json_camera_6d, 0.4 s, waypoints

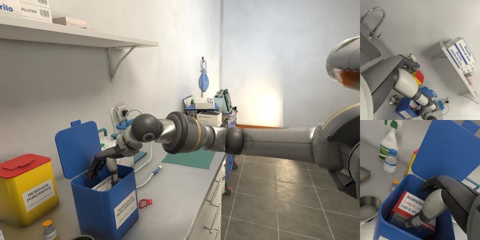R -216 169 559, -21 97 9, -89 -23 39, 76, tips 13 -5 104, 18 84 105, 3 83 105, -10 84 102, -24 84 88. L -149 -85 119, -11 -23 97, 95 -31 3, 81, tips 13 10 103, 18 -89 104, 3 -89 105, -11 -90 102, -24 -88 86. Camera 459, -3 -96 -26
{"right": {"position": [-0.216, 0.169, 0.559], "rotation": [-0.396, -0.002, -0.918, -0.894, -0.228, 0.386], "gripper": 0.076, "thumb": [0.013, -0.005, 0.104], "index": [0.018, 0.084, 0.105], "middle": [0.003, 0.083, 0.105], "ring": [-0.010, 0.084, 0.102], "little": [-0.024, 0.084, 0.088]}, "left": {"position": [-0.149, -0.085, 0.119], "rotation": [-0.293, -0.922, -0.254, 0.950, -0.310, 0.031], "gripper": 0.081, "thumb": [0.013, 0.010, 0.103], "index": [0.018, -0.089, 0.104], "middle": [0.003, -0.089, 0.105], "ring": [-0.011, -0.090, 0.102], "little": [-0.024, -0.088, 0.086]}}

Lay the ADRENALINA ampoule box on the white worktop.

{"right": {"position": [-0.214, 0.198, 0.567], "rotation": [-0.398, -0.002, -0.917, -0.892, -0.231, 0.388], "gripper": 0.076, "thumb": [0.013, -0.005, 0.104], "index": [0.018, 0.084, 0.104], "middle": [0.003, 0.084, 0.105], "ring": [-0.011, 0.085, 0.102], "little": [-0.024, 0.084, 0.088]}, "left": {"position": [-0.149, -0.085, 0.119], "rotation": [-0.292, -0.922, -0.254, 0.950, -0.310, 0.031], "gripper": 0.081, "thumb": [0.013, 0.010, 0.103], "index": [0.018, -0.089, 0.104], "middle": [0.003, -0.089, 0.105], "ring": [-0.011, -0.090, 0.102], "little": [-0.024, -0.088, 0.086]}}
